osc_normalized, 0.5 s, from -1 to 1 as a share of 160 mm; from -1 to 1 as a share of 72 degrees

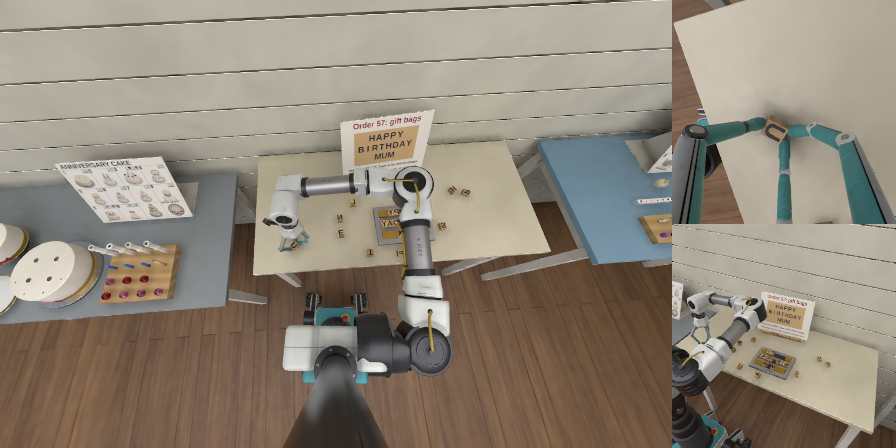R 379 162 22, -5 5 -100, 79 -61 -7, 24, tips 0 -33 200, 9 6 200, -9 6 200. Base. Camera 116 -2 920, 36 1 -93, 1 -100 0

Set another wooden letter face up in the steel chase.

[0.008, -0.046, 0.195, 0.000, -0.003, 0.007, 0.90, 0.000, 0.000, 0.000, 0.006, -0.001, 0.007, 0.000, 0.000, 0.000, 0.000, 0.000, 0.000]
